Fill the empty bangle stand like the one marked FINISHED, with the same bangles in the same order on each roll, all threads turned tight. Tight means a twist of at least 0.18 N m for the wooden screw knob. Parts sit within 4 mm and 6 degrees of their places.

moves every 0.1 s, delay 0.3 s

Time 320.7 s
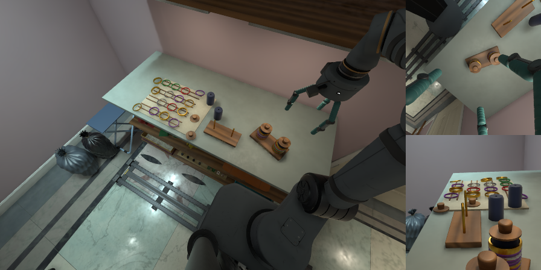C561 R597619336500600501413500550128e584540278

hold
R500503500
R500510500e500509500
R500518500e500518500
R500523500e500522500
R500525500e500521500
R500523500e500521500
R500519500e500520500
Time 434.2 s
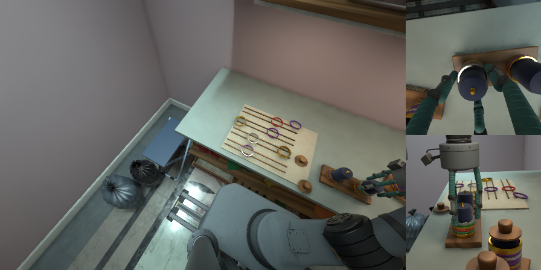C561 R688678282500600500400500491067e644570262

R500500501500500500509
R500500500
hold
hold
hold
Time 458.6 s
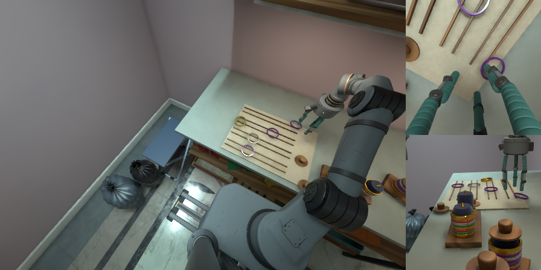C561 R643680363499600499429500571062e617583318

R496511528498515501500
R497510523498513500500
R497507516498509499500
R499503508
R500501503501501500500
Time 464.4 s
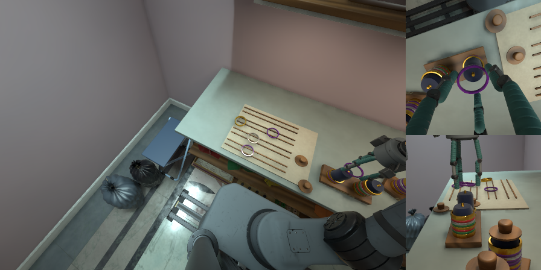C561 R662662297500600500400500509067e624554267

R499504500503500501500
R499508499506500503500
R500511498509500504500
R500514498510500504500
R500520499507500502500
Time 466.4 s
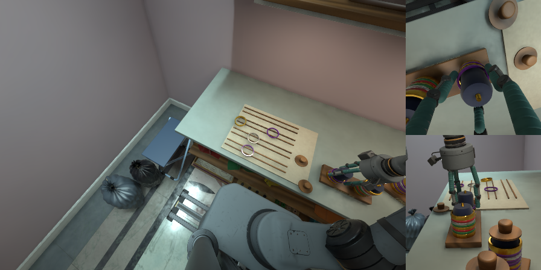C561 R662681296496599513400495508067e634563265

hold
hold
hold
R500501500500500500510
R500501500500500500508
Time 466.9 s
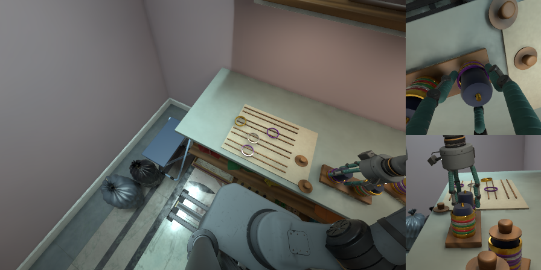C561 R662681296496599513400495508067e634563265

hold
hold
hold
hold
hold
hold
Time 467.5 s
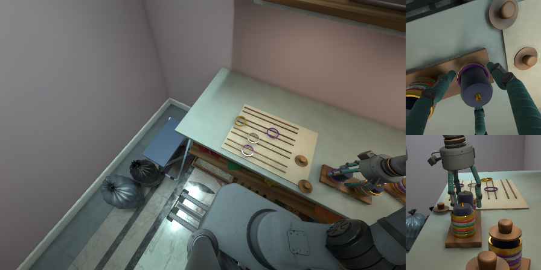C561 R662682296496599513400495508077e634563265

hold
R499490501501500502500
R498479501
R498466501
R496458504
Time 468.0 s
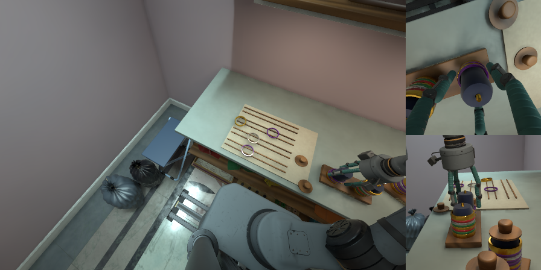C561 R662680296495599514401494508076e634563264

R487464515
R476476526498500499500
R468491534
R465502537497500499500
R465510536
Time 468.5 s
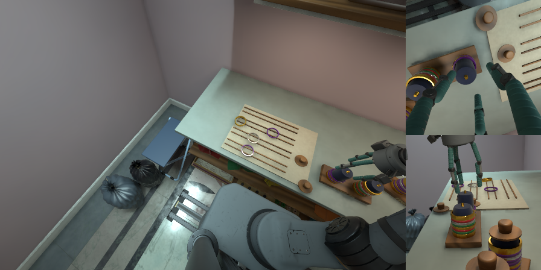C561 R658663301495599514401494508076e626554262

R467513536498500499500
R467515535497500499500
R466516535
R466515535498499499500
R467515535498499499500
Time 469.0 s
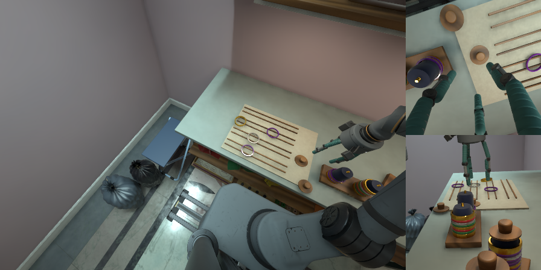C561 R638667322497600508400496509076e615554281

R467515535498500499500
R467515535
R467515535499500499500
R467515534498500499500
R468515534498500499500
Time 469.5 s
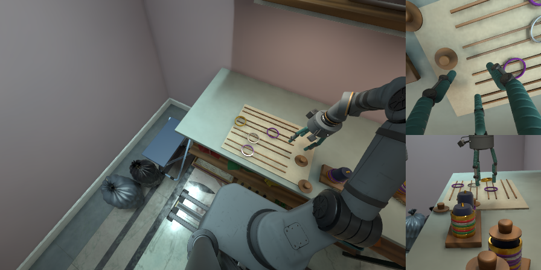C561 R621675340498600504400498508076e607558297

R471514531499500499500e481518527
R477510524499500499500e484514519
R485506516e490511512
R493503508e496506506
Re499500501
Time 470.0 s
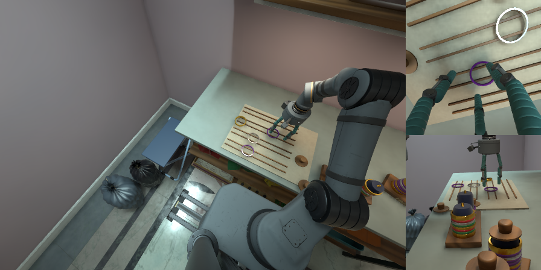C561 R604683358500600500400500509075e597567315

hold
hold
R500508501
R500516502500499501500
R500516501
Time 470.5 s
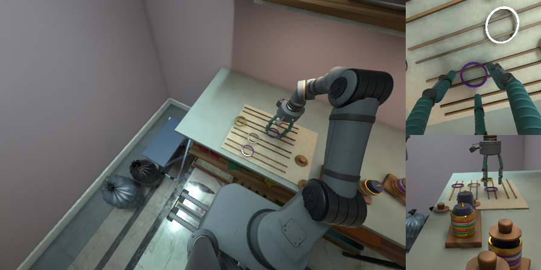C561 R601684361500600500400500509076e594570319

R500511500
hold
R500501500
hold
R500500500500500500488
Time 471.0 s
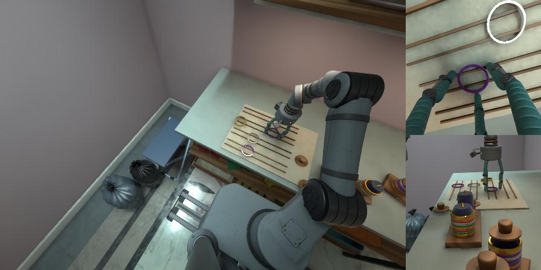C561 R601690361499600500400500508076e594574321

hold
hold
hold
hold
hold
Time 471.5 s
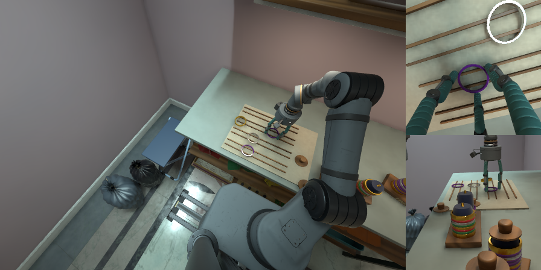C561 R601690361500600500400500508067e594574322

R502489499
R505479496
R514476484
R525479474
R532482467
R533485466
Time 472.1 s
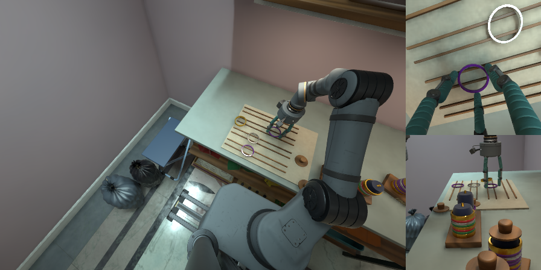C561 R603684360500600500400500508067e595571319

R532485466
R532485466
R533486465
R534486465
R533486466
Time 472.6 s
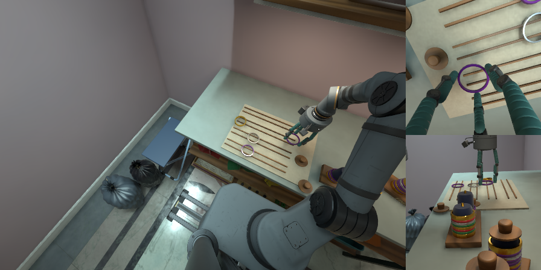C561 R622674340500600501400500508067e606559300

R533486466
R533486465
R533487465
R534490465
R534494466
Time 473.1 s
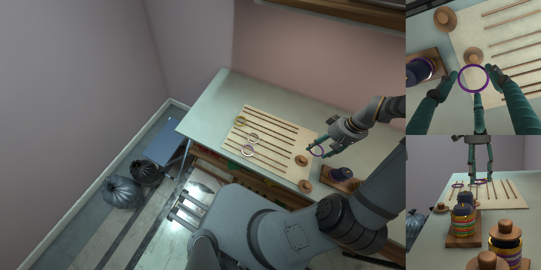C561 R638667322500600500400499508067e613555287

R533497466
R530499468
R524500476
R515500484
R507500492
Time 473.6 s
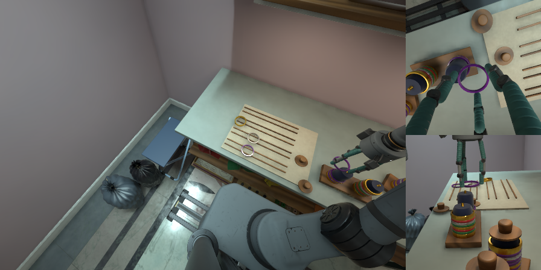C561 R658663301499600500400499508067e623553271

R502500498
hold
hold
R499511500
R499522500499500500500
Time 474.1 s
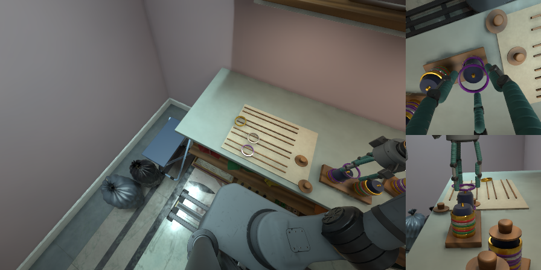C561 R662663297500600500400500508067e625554268

R500531500
R499534501
R499527500e509514504
R500516500
R500507499
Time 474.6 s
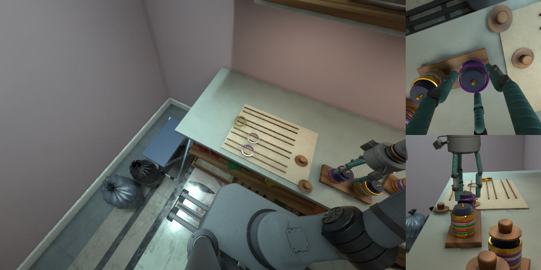C561 R662674297499600499400500508067e628558271

hold
hold
hold
R500500500500500500510
R500500500500500500509
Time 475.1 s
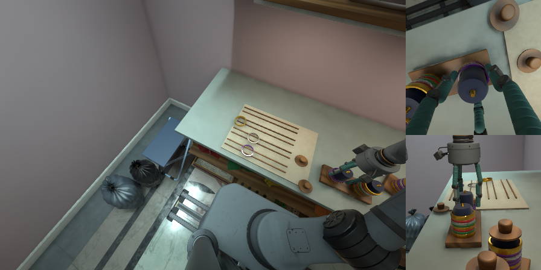C561 R662680297500600499400500508067e631562273

hold
hold
hold
hold
R500488500
R500475501
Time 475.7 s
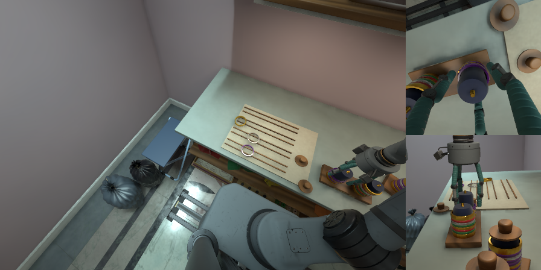C561 R662680297500600499400500508076e631562273

R496463503
R490459506
R477470514
R463487522
R456500527
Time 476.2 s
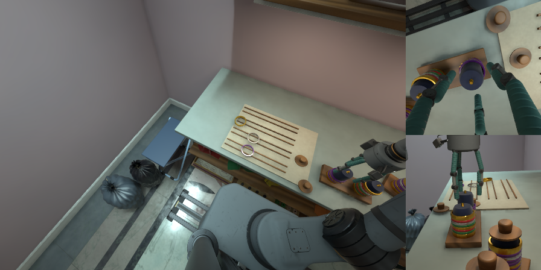C561 R660668298500600499400500508076e627557271

R455506528500500500500
R457510527
R456512526
R456512526
R457512526
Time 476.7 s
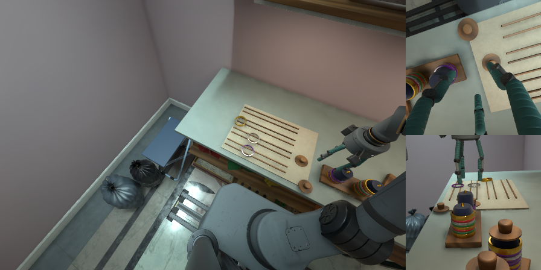C561 R640664311501600499400501508076e614551275

R457512526
R457512527
R457512526
R458512526
R457512526e477509523
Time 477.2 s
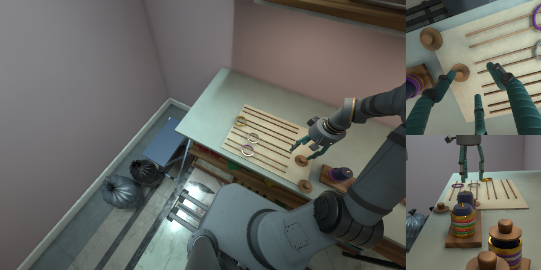C561 R616671325501600499400501508076e603552289

R457512526
R457513526
R458512527
R459512526
R462511524
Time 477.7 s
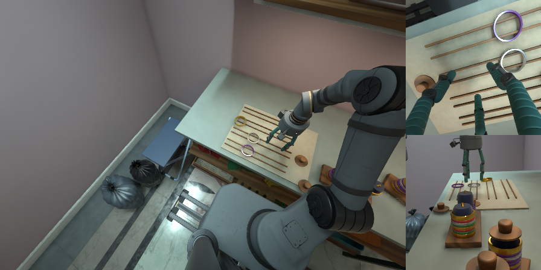C561 R590678342500600499400500508076e588558307

R470508518502500500500
R480505512
R491502506
hold
hold
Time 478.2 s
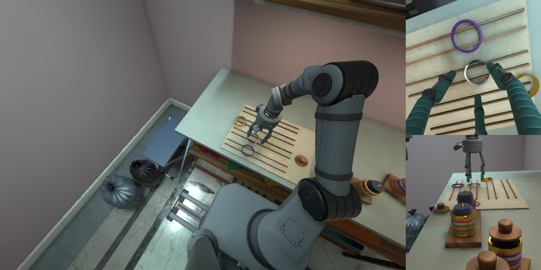C561 R572683353501600500400501508076e576563317

hold
R500509499
R499517498499500501500
R499517498
R500511500
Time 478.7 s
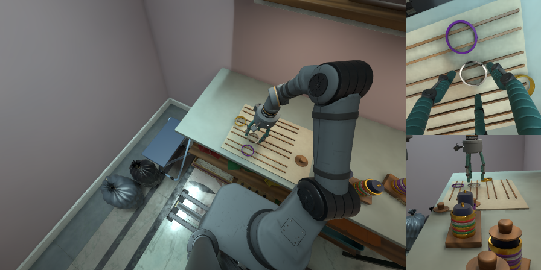C561 R572684354500600501400500508076e575563318

R500505500
hold
hold
R500500500500500500487
hold
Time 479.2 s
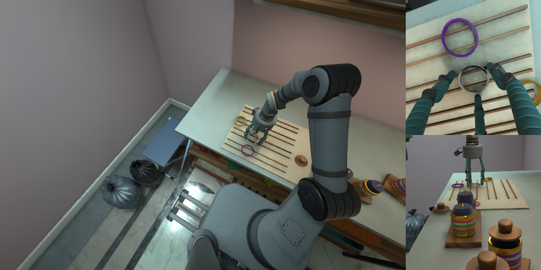C561 R571690353500600500400500508076e575567321

hold
hold
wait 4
R502488499
R507478496
R521477487
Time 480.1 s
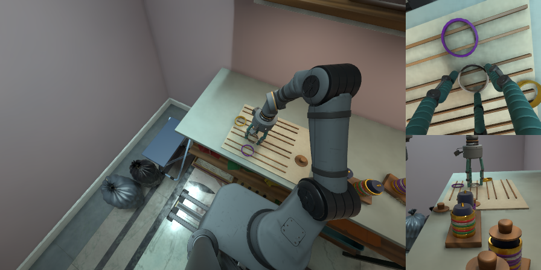C561 R571690353500600500400500508067e575567321

R535482479500500500500
R543485474
R544488473
R543489474
R543489474
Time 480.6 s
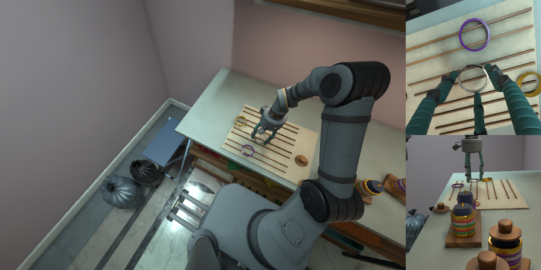C561 R580681348500600500400500508067e582560313

R543489474
R544489473
R544489473
R544489474
R544489474
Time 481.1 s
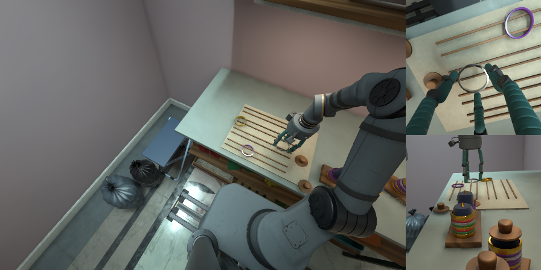C561 R604675333499600500400499508067e596554298

R543489474
R543489473
R544489474
R544491474
R544492474500500500500
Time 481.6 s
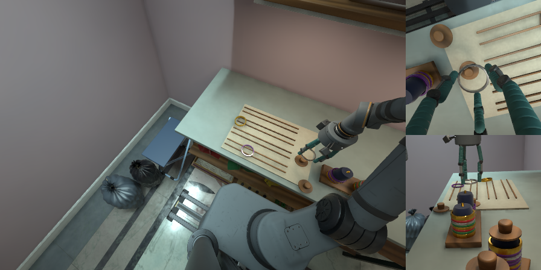C561 R628669318499600500400499508067e609551284

R543494474
R540497476
R531499481
R521500488
R511500494
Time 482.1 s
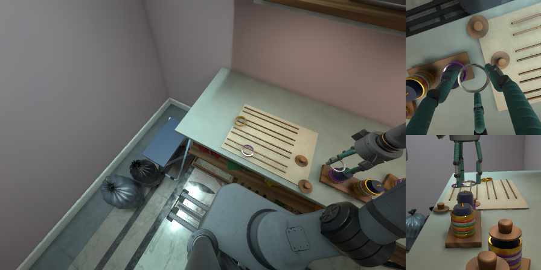C561 R654663302499600500400499508067e622553271

hold
hold
hold
hold
hold
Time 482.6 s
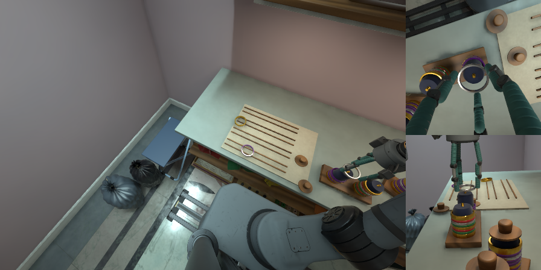C561 R662663297499600500400499508067e625554269

R499510501499500500500e504506502
R499520501498500500500
R499528500
R499529501
R499524500
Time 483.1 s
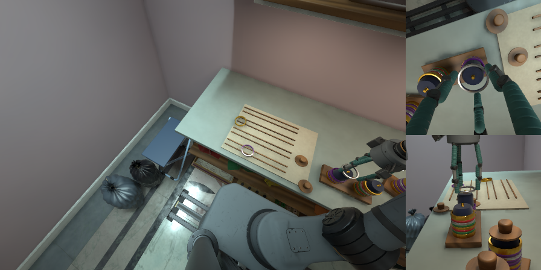C561 R662666297499600499400500508067e626555269

R500515500
R500507499
hold
hold
R500501500
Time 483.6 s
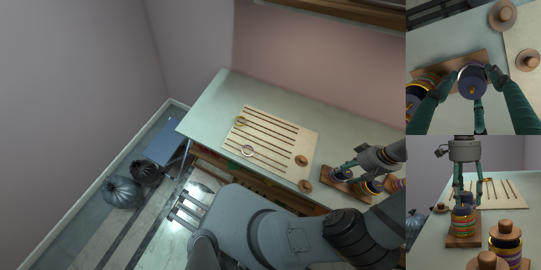C561 R662678297499600498400500508067e631562274

R500501500500500500510
R500501500500500500509
hold
hold
hold
hold
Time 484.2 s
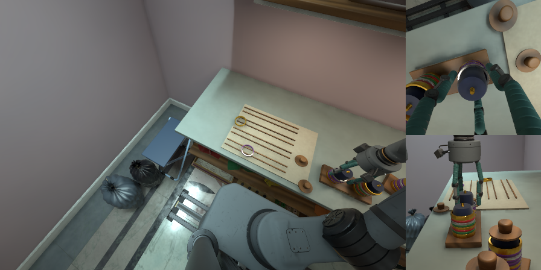C561 R662679297499600498400500508075e631562273

R500488500
R499475501
R493464503
R484462506
R470475511
R457491515
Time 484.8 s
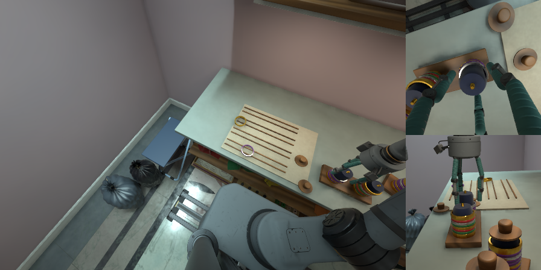C561 R661673297500600498400500508076e628559272

R451503517
R451508518500500500500
R452510517
R452511517
R452512517
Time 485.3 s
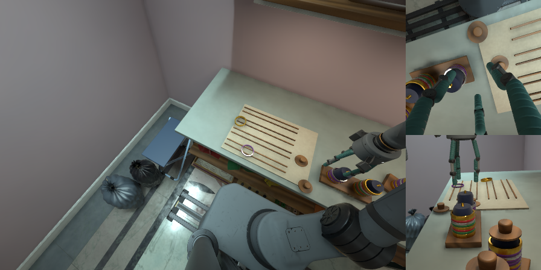C561 R644663304500600499400500508076e615550272

R453512517
R452512517
R453512516e479504517
R453512516e478506519
R453511516501500501500
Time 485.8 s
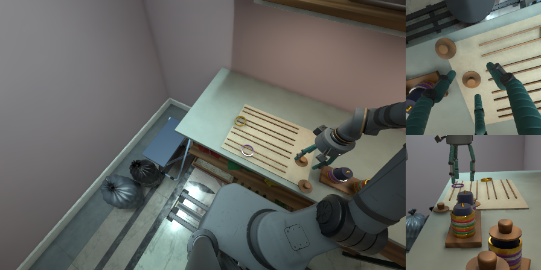C561 R615670314500600499400501508076e601549285

R452512518
R452512517
R452512517
R453512517501500500500
R455511516
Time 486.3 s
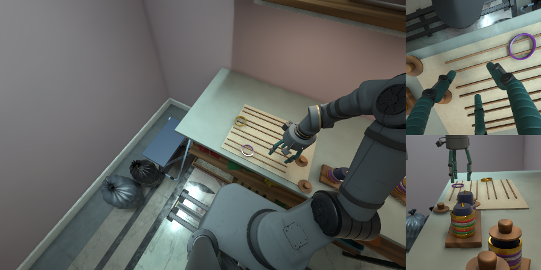C561 R589677324500600499400500508076e586552297

R458510515
R468508512
R479506507
R489502504
R497500501
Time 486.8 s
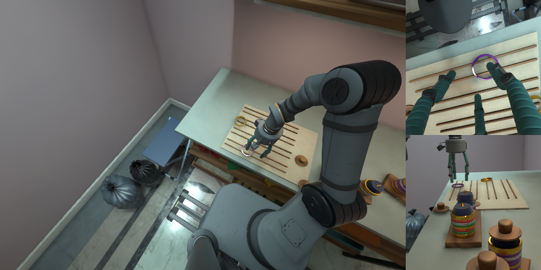C561 R565683333501600499400501508076e570557308

hold
hold
R501509500
R501517499501500501500
R500517499
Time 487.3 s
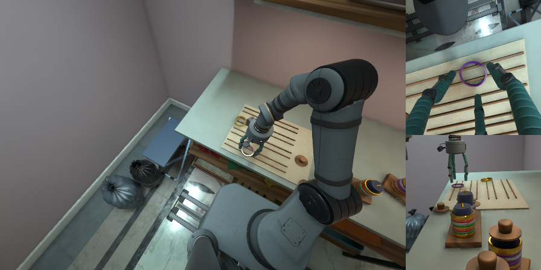C561 R560684334500600500400500508076e568558309

R500511499
R500505500
hold
hold
R500500500500500500487
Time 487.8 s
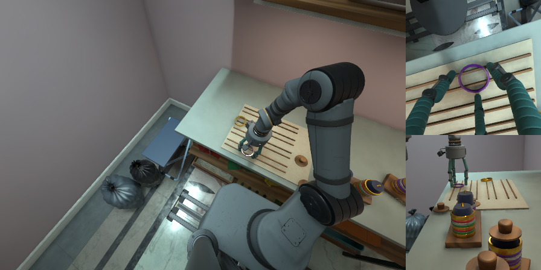C561 R561690334499600500400499508076e567562313

hold
hold
hold
hold
hold
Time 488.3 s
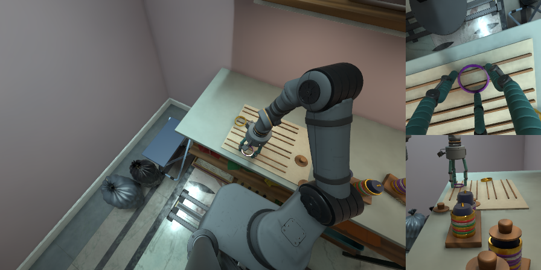C561 R561691334499600501400499508067e567562313

R502488499
R508477497
R523476492
R539482486
R547487483
R549489483
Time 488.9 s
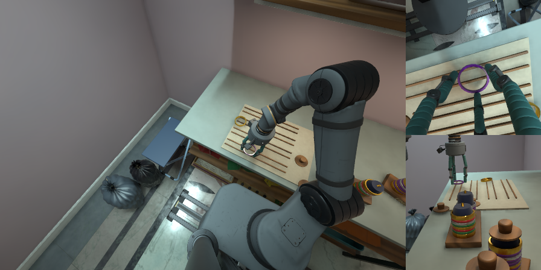C561 R563684333499600501400499508067e569558309

R549489483
R548489483
R549489483
R549489483
R549489482
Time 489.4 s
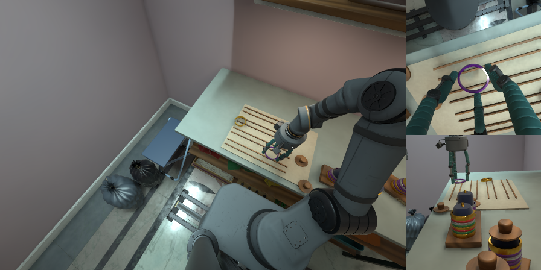C561 R589677324499600501400499508067e587552297

R549489483
R549489483
R549490483
R549490483
R548490483
